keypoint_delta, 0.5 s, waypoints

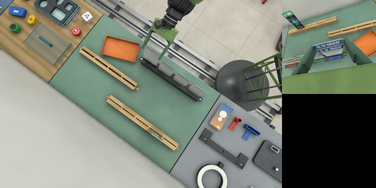R 52 725 298, -46 61 -64, -81 0 58, 84. Base. Camera 1722, 0 99 13, 100 0 0

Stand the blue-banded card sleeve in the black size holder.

R500506501495501503505501495 B500500500
